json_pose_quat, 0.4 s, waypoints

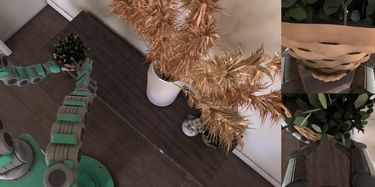R 583 494 147, 34 70 -63, 88 1 48, 36, tips 0 -28 146, 12 25 146, -12 26 147. L 555 583 102, 97 -17 -17, -17 -98 2, 126, tips 0 76 144, 12 -73 146, -12 -68 146. Camera 390 -175 1591, 21 21 -96, 75 -66 2
{"right": {"position": [0.583, 0.494, 0.147], "rotation": [0.099, -0.567, -0.702, -0.419], "gripper": 0.036, "thumb": [0.000, -0.028, 0.146], "index": [0.012, 0.025, 0.146], "middle": [-0.012, 0.026, 0.147]}, "left": {"position": [0.555, 0.583, 0.102], "rotation": [0.062, 0.763, -0.061, 0.641], "gripper": 0.126, "thumb": [0.000, 0.076, 0.144], "index": [0.012, -0.073, 0.146], "middle": [-0.012, -0.068, 0.146]}}

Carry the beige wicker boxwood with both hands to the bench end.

{"right": {"position": [0.579, 0.557, 0.124], "rotation": [0.111, -0.546, -0.714, -0.424], "index": [0.012, 0.023, 0.146], "middle": [-0.012, 0.026, 0.146]}, "left": {"position": [0.549, 0.637, 0.078], "rotation": [0.040, 0.764, -0.046, 0.642], "gripper": 0.115, "thumb": [0.000, 0.052, 0.151], "index": [0.012, -0.044, 0.152], "middle": [-0.012, -0.029, 0.149]}}
